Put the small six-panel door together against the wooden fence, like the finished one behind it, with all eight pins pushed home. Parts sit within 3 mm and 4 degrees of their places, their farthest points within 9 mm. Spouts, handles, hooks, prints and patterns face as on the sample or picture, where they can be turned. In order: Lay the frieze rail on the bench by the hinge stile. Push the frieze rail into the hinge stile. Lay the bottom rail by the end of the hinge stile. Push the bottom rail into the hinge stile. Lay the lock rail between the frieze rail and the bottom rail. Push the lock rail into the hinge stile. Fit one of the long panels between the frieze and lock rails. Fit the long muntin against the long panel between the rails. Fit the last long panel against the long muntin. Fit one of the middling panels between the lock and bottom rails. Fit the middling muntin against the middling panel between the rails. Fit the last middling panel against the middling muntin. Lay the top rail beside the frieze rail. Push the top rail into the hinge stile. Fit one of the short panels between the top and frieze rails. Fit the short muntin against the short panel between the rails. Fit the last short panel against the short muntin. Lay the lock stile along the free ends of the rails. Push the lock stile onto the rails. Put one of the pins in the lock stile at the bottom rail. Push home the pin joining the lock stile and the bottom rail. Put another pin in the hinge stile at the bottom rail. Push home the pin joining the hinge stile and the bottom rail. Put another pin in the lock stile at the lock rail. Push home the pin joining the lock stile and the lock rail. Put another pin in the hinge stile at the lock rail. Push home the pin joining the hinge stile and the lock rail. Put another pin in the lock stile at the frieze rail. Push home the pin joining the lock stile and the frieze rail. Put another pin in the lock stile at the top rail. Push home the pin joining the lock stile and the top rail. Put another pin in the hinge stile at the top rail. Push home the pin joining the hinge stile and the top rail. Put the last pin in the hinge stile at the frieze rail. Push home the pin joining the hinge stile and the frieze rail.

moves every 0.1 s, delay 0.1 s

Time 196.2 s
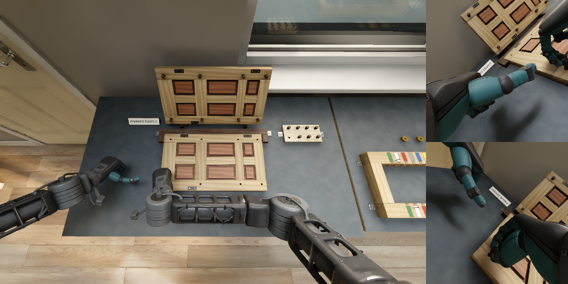C569 R451683279500600500476500597006t514536624i524559625m506555624r490543556e548636248 L407681289500600500470500405000t609459566i520458564m505460564r490462559e354574214 E500569

Rt501490500i500510500m500513500r500498504
R500498500t501492500i500507500r500497506
R502488501i500503500m500507501r500497507e502495507
R508479504t500499500m500501501r500499506e507492513 L502500500
R524483512500501500500e521495512 L513500498500498500500
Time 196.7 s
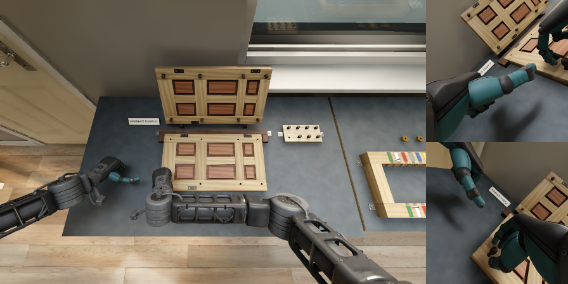C569 R451681279500600500476500597027t515526624i524568625m506568625r490540562e549635249 L407681289500600500470500405000t609459566i520458564m505460564r490462559e354574214 E500569

R540492519500502500500e536498508 L526500494500495500500
R549498522500503499500e544497505 L540501490500492500500
R551500524500503500500e545495503 L549501489500491500500
R550501524500503500500t501500500r500500501e546494501 L553500489500490500500e509527528
R551500524500503500500e545492499 L554500489500490500500
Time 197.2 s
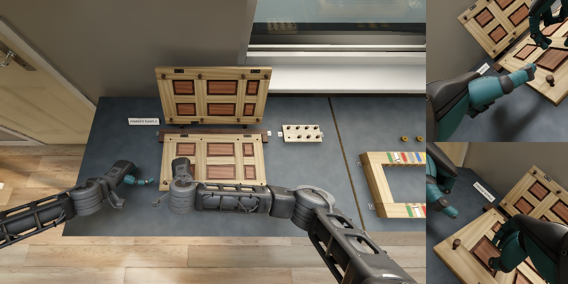C569 R471676288500600500480500598026t514526624i524567625m506567625r490540565e567633253 L422682285500600500480500402000t609459566i520458564m505460564r490462559e356580220 E500569

R550500524500503500500e543489498 L551500489500491500500
R550500524499502500500 L545501489500491500500
R550500524499502500500 L535501492500493500500
R551500524500503500500 L524500494500495500500
R550501524500503499500 L512500497
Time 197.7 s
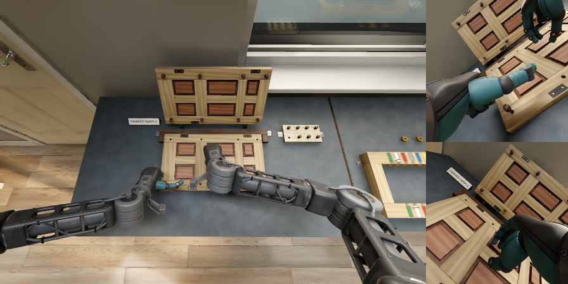C569 R498676301500600500484500599026t515526624i524567625m506567625r490540566e591627251 L447682280500600500497500400000t609459566i520458564m505460564r490462559e364597235 E500569

R549501524500503500500e534481493
R550500524500503500500e533479493
R551499524500503500500e531480491
R551500524500503500500e527481491
R550500524500503500500e525480491
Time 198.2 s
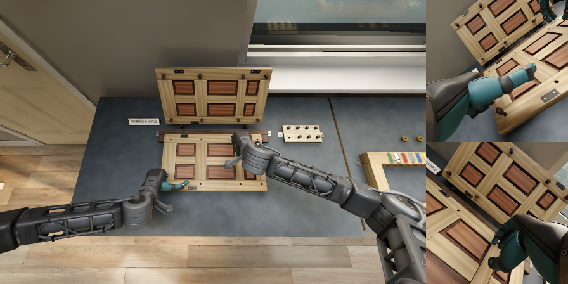C569 R526676314500600500490500599026t515526624i524567625m506567625r490540566e609617246 L450682279500600500499500400000t609459566i520458564m505460564r490462559e366599237 E500569

R550500524500503500500
R550500524500503500500 L500500500
R551500524500503500500
R550500524500503500500
R550500524
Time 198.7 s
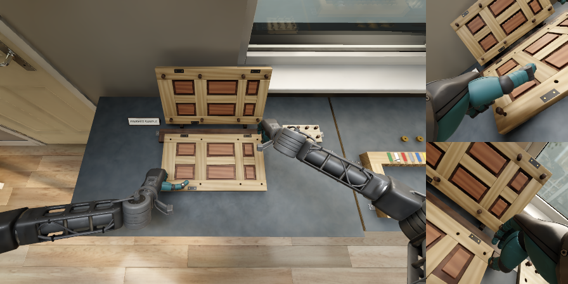C569 R553676326500600500495500600026t515526624i524567625m506567625r490540566e620607242 L450682279500600500499500400000t609459566i520458564m505460564r490462559e366599237 E500569

R550500524500502500500
R551500524500503500500e508486499
R548503523500503500500e505489501
R536513517501502500500e500498502
R522524510
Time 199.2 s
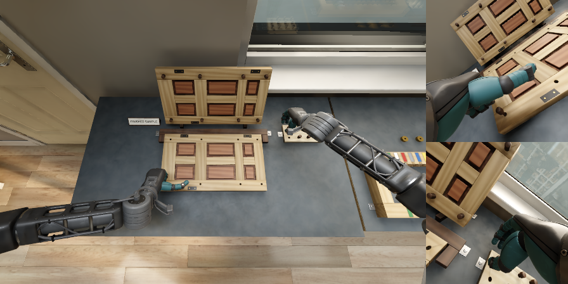C569 R580677339500600500500500600026t515526624i524567625m506567625r490540566e625601240 L450682279500600500499500400000t609459566i520458564m505460564r490462559e366599237 E500569

R508526504500501499500
R502521501
R500511500
hold
hold
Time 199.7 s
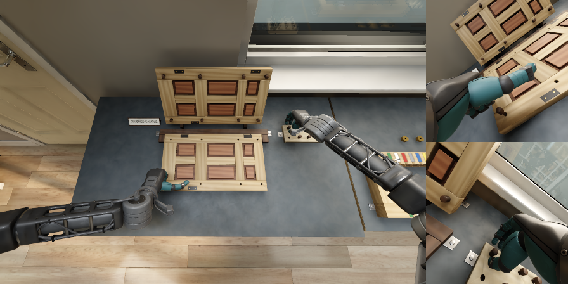C569 R586687341500600500501500600026t515526624i524567625m506567625r490540566e623604241 L450682279500600500499500400000t609459566i520458564m505460564r490462559e366599237 E500569

R499500500
hold
hold
Rt500504500i500495500m500495500 L503506492
L505512484
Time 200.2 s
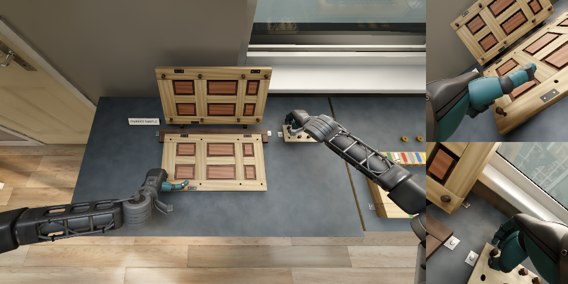C569 R586687341500600500501500600026t515526624i524567625m506567626r490540566e622604241 L450682279500600500499500400000t609459566i520458564m505460564r490462559e366599237 E500569

Rt500504500i500495500m500494500 L505515485
Rt500504500i500495500m500494500 L503515491
Ri500495500m500494500 L501513496
Rt500504500i500495500m500494500 L501509498
Rt499504500i499495500m500494500 L500510498m500500499
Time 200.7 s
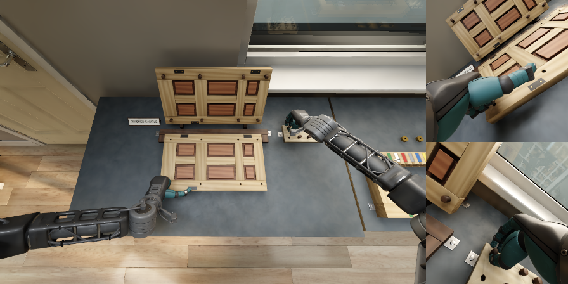C569 R586687341500600500501500600011t516532624i524559625m506557626r490540566e622604241 L452689273500600501499501400000t609459566i520458564m505460564r490462559e368604236 E500569

Rt499504500i499494500m500494500 L499511497
Rt500501500i499499500m500498499 L499510497m501499500
Rt501506498i499498499m500498498r500500499 Lm501498502
Rt501512496i499497498m500496497r500500497 Lm501498503
Rt501513495i499495497 Lm500498504
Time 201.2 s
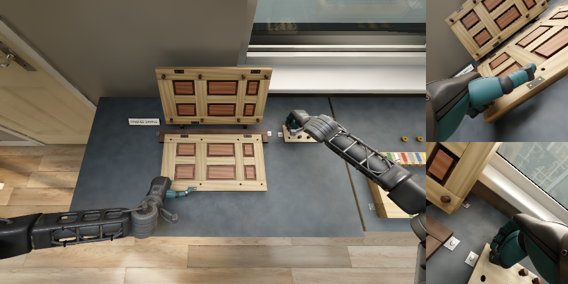C569 R586687341500600500501500600007t515534625i523556626m506554626r490540566e622604241 L452691273500600501499501400000t609459566i520458564m506459563r490462559e369605236 E500569

Rt501511496i499494497m500495497r500500497 Lm499499505
Rr500500497 Lm498500504
Rr500500497 Lm498501502
Rt500510497i499494498r500500497 L499508497m498501499
L499512497m499501496
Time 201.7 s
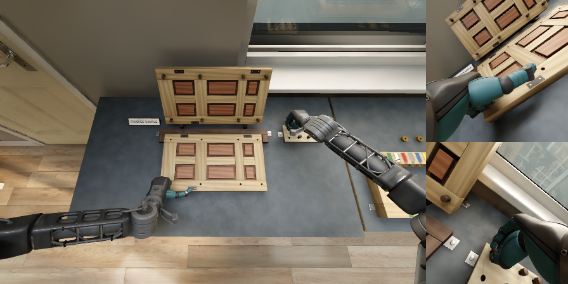C569 R586687341500600500501500600005t516535624i524556625m507554625r490540561e622604241 L452691273500600502499502400000t609459566i520458564m504460567r490462559e369605235 E500569

Rm499495498r500501497 L499515496m501501494e503503503
L498515495m503500494
L498512495m504498497
Rt501510497r500501499 Lm504497501
Lm502497506
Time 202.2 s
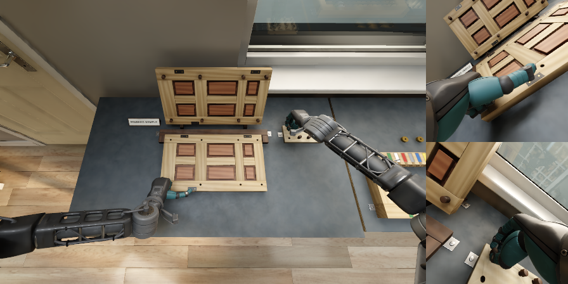C568 R586687342500600500501500600005t515535624i524556625m506553625r490541557e622604241 L452693273500600502498502400000t609459566i520458564m507460559r490462559e370606236 E500569

Lm499499507
R500499499t500508498i499495499m500497499r500501499 Lm496500509
R500490499t500507498i499496499m500498499 L499510497m496500509
R500478499 L501510498m496499509
R491471497500498500500 L501510497
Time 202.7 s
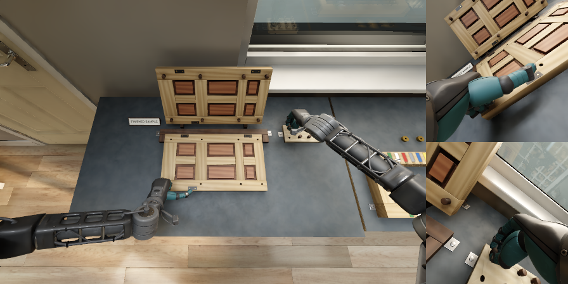C569 R586685341500600500501500600005t515535624i524556626m506554625r490543556e623604241 L452693272500600502499502400000t609459566i520458564m505462565r490462559e370606236 E500569

R480471493500497500500 L500510496m499495505
R464482487500495500500 L497510495m501494501
R454494483500493500500 L495511496m503496499
R449500482499493500500e492508507 L494511499m503498496
R447500482499493500500e490509509 L495511501m503500493
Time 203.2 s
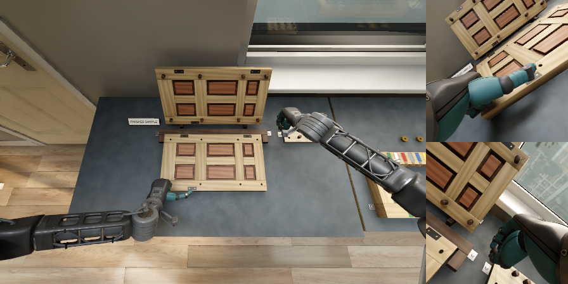C569 R569675336500600500493500600005t515535624i524556626m506554625r490543556e624602241 L452693272500600503498503400000t609459566i520458564m505457566r490462559e369606235 E500569

R447499482500492500500e488511510 L497511501m504501494
R447501481500492500500e485513510 L500510498m503504495
R448501481500493501500e483514511 L500510494m501505500
R448501481499493501500 L499509492m497504503
R447501482499492500500 L499507492m496501508
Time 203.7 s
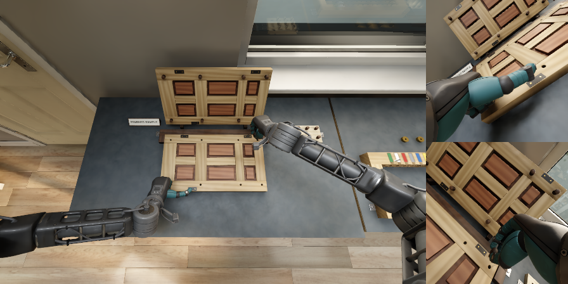C568 R540675327500600500479500598005t515535624i524556626m506554625r490543556e617608246 L452693274500600502499502400000t609459566i520458564m508462560r490462559e370606236 E500569

R447501485500492500500 L500504494m496499508
R446500489500492500500 L501502497m496496506
R447500493500492500500e467511519 L502498501m498493503
R446499498500493500500e464509521 L502490502m500493502
R446499502501493500500e460508521 L500480502m503495499
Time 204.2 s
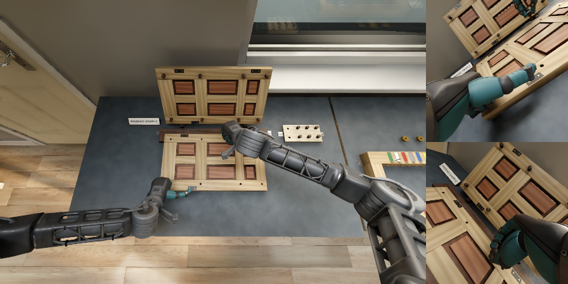C569 R511675321500600500465500594005t515535624i524556626m506554625r490543556e602616255 L452692273500600500499500400000t609459566i520458564m503458567r490462559e369606236 E500569

R444500503500492500500e457507519 L491476507500502500500m503501497
R444500505500492500500e455504518 L481478515500503500500m502504497
R445500506500493500500e454502517 L472486525500505500500
R445500507501493500500e453499515 L466494530499506500500m500502499
R445500506501492500500i499495498e452497513 L463499532499506500500
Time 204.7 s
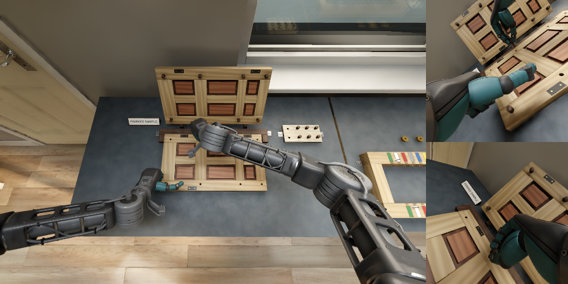C569 R481675324500600500453500588005t515535624i524556626m506554625r490543556e579619265 L444682281500600500493500400000t609459566i520458564m506459565r490462559e363595233 E500569

R446500506500492500500t500508498e451495510 L462499533500507500500
R449501506500493500500t501509498i499494498m500497499e453494507 L462499533500507500500
R454502505500494501500t501510497m500496498e455493504 L462499533500506500500
R466507504500496501500i498494498e466492503 L462500533500506500500
R480511502501497500500e479490504 L463500532500507500500
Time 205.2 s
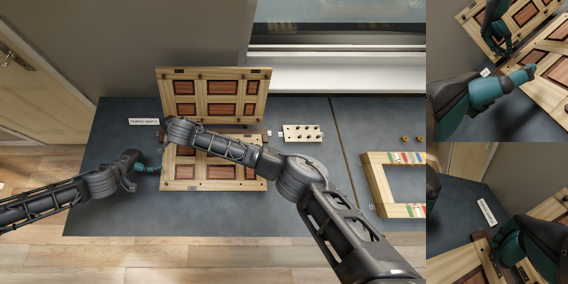C569 R454676327500600499442501581005t515535624i524556625m506554625r490543556e553617271 L423682299500600499481499402000t609459566i520458564m506459564r490462559e358584228 E500569

R492509502t500508498m500497499e490493503 L466500529500506500500
R498504501t500506498i499495498m500498499 L470500526500505500500
L477500521500504500500
L483500515501503500500
L491500508501502500500
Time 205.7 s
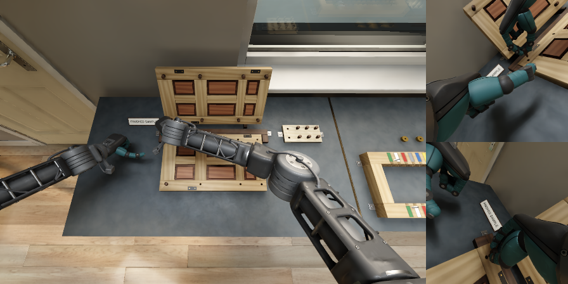C569 R450679328500600500440500580006t515534624i524556625m506554625r490543556e547614272 L408681313500600500472500404000t609459566i520458564m506459564r490462559e358581229 E500569

hold
L500500500
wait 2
R500502500
R500504501e499497503
R499506501e498495504
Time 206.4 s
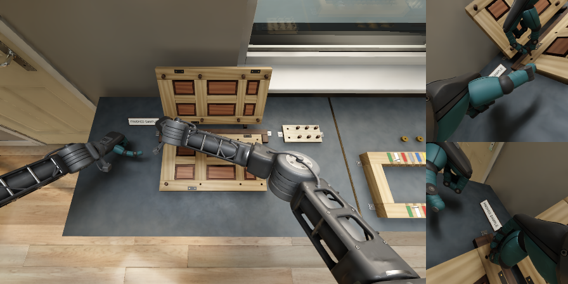C569 R451679328500600500440500580006t515534624i524556625m506554625r490543556e547614272 L406681314500600500471500404000t609459566i520458564m506459564r490462559e358580230 E500569

R500505502e498495503
R500505501e498497501
R500506500
R500506500
R501506500
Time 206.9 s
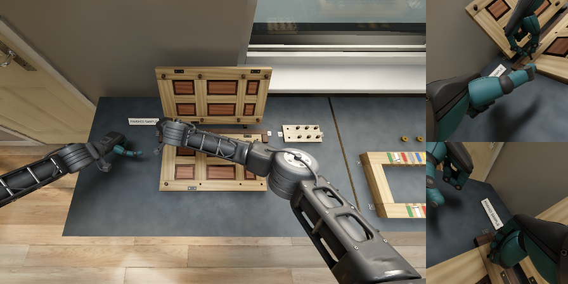C569 R450682328500600500440500580006t515534624i524556625m506554625r490543556e546612273 L406681314500600500471500404000t609459566i520458564m506459564r490462559e358580230 E500569

Rt501508498
Rt501509497i499495498
R501502500t502508498
Rm500497499
hold
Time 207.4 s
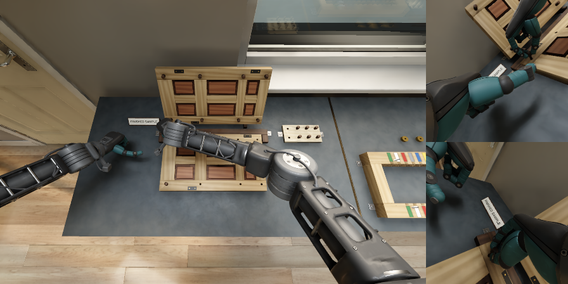C569 R450683328500600500440500580005t515535624i524556625m506554625r490543556e546613272 L406681314500600500471500404000t609459566i520458564m506459564r490462559e358580230 E500569

R500501499t500503499i499498499m500499499
R500500500t500499500i500501500m500501500
Rt500497500i500503500m500503500
Rt500496500i500505500m500505500
Rt500491500i500510500m500514500r500499504 L508500503500499500500
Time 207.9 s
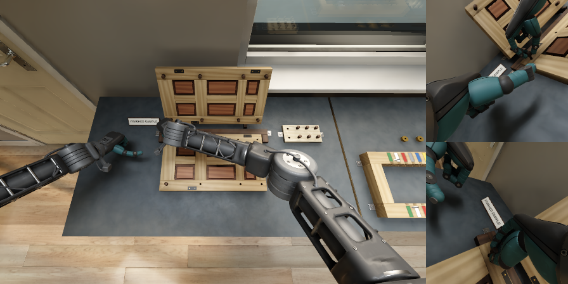C569 R450683329500600500440500580009t515533624i524558625m506555625r490543556e546612272 L406681314500600500471500404000t609459566i520458564m506459564r490462559e358580230 E500569

R500499500t500494500i500508500m500511500r500499505 L518500506500497500500
R502491500t500497500r500499505 L529501510500495500500
R507480500500501500500r500499505 L537501513500493500500
R522482501500503500500r500499505 L542500515500492500500e515516528
R540491501500505500500 L545500515500492500500
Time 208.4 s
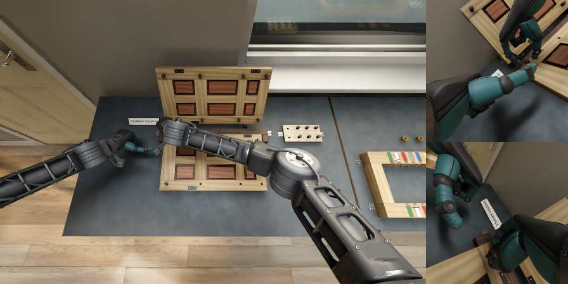C569 R451679328500600500441500580026t515526624i524567625m506567625r490541562e548612273 L417682318500600500477500403000t609459566i520458564m506459564r490462559e361585236 E500569

R552498501499507500500e549502501 L546500515500492500500
R555500500499507500500r500500501e550501498 L546501515500491500500
R554500501500507500500e548500494 L541501514500492500500
R554501501500507500500e546499491 L536500512500493500500
R554501501499507500500e545498489 L528501509500495501500
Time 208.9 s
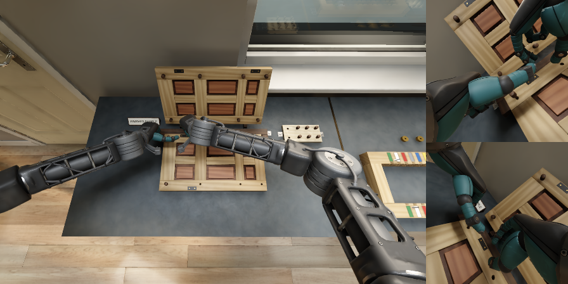C569 R477676329500600501450500587026t515526624i524567625m506567625r490540566e572612273 L441682326500600500493500400000t609459566i520458564m506459564r490462559e372595251 E500569

R555501501499507500500e544497486 L520501507501497501500
R555500501500507500500e542495485 L511500504501498500500
R554500501500507500500e540493484
R554501501499507500500e537492483 L500500500
R554501501499507500500e536490481
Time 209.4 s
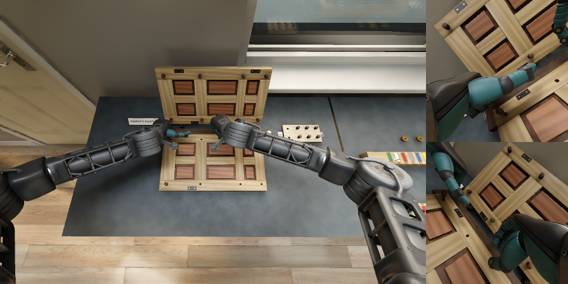C569 R507676329500600500462500593026t515526624i524567625m506567625r490540566e596610265 L450682329500600500499500400000t609459566i520458564m506459564r490462559e379599257 E500569

R555500501500507500500e535489480
R555500501500507500500e533488479
R554500501500507500500e530487479
R554500502500507500500
R555501502500507500500
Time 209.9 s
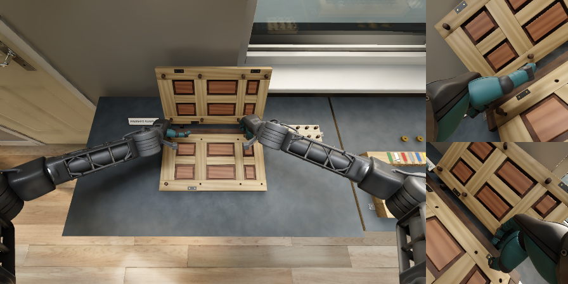C569 R536676329500600500475500597026t515526624i524567625m506567625r490540566e614604254 L450682329500600500499500400000t609459566i520458564m506459564r490462559e379599257 E500569

R555501501499507500500
R555500501500507500500
R555500501500507500500
R555500501500507500500e517483482
R554500501500507500500e515483484
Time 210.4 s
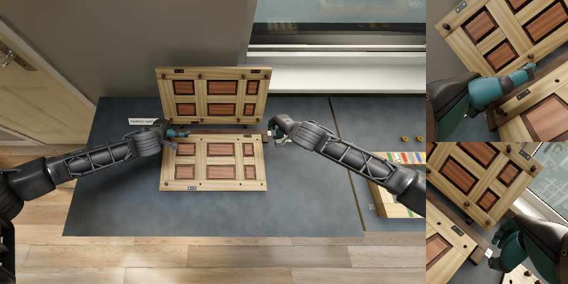C569 R566677330500600500487500599026t515526624i524567625m506567625r490540566e626597241 L450682329500600500499500400000t609459566i520458564m506459564r490462559e379599257 E500569

R555500502500507500500e513485484
R553502501500507500500e510488486
R541511501500506499500
R525523500
R511526500500501500500
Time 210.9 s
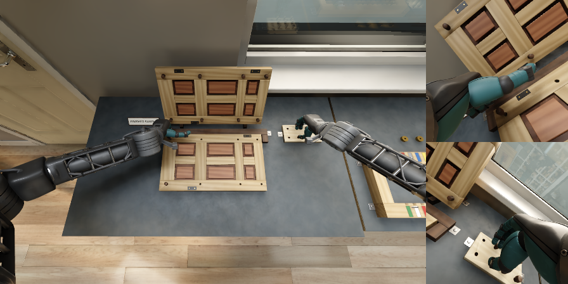C569 R593678330500600500500500600026t515526624i524567625m506567625r490540566e632590234 L451682329500600500499500400000t609459566i520458564m506459564r490462559e379599257 E500569

R503522500
R500513500
hold
R500500501
hold
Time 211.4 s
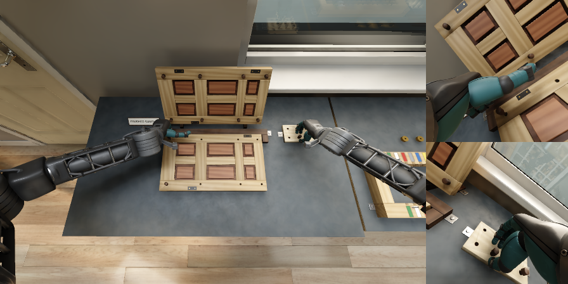C569 R596687330500600500501500600026t515526624i524567625m506567625r490540566e631594235 L450682329500600500499500400000t609459566i520458564m506459564r490462559e379599257 E500569

Rt500503500i500497500m500497500
Rt500504500i500496500m500496500 L502504492
Ri500496500m500496500 L505510484
Rt500503500i500496500m500496500 L505515483
Rt500503500i500496500m500496500 L504516489
